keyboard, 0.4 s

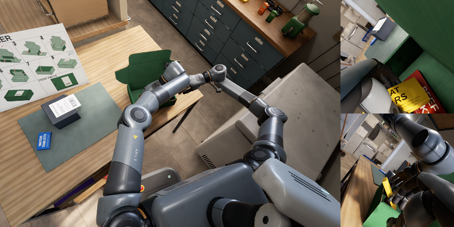R 219 747 484, -51 84 -17, -80 -54 -26, 26, tips 17 25 123, 25 68 124, 6 68 125, -14 68 121. L 49 784 443, 7 99 -15, 94 -1 35, 50, tips 17 -12 124, 26 -78 124, 6 -78 125, -15 -78 121. Base. Camera 1645, 18 89 41, 98 -20 0

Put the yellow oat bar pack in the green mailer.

L> d1 r20 s1 i4 e4 l1 x17 thumb 1 -5 -1 index -1 5 -1 middle 0 4 -1 ring 0 3 0
